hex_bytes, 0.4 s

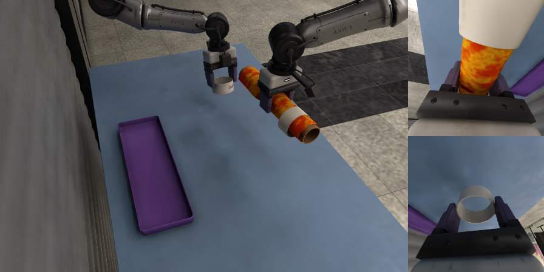R 58 619 932, 11 97 -23, 90 0 44, 70. L 189 545 715, 0 100 0, -90 0 -45, 54. Camera 706, 0 68 73, 100 0 0

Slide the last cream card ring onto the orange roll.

76C8426558014527FF4A2800800800800800800759
